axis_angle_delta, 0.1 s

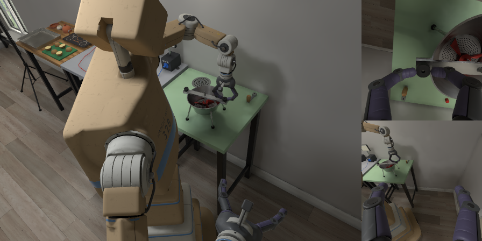R 302 -301 465, 44 80 -41, 84 -53 -12, 126, tips 0 -74 146, 0 74 147. L 352 420 151, -1 0 -100, -90 43 0, 24, tips 0 24 130, 0 -17 131. Base. Camera 185 -606 1046, -5 71 -70, 99 -3 -10

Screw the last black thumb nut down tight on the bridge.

right position: 0.0 0.0 0.0; rotation: -1.00 -0.03 0.04 0.1
left position: -0.1 0.0 0.0; rotation: -0.01 -0.01 -1.00 14.5; gripper: 0.5; thumb: 0.0 -1.2 -0.5; index: 0.0 1.4 -0.9
base: 0.0 0.0 0.0
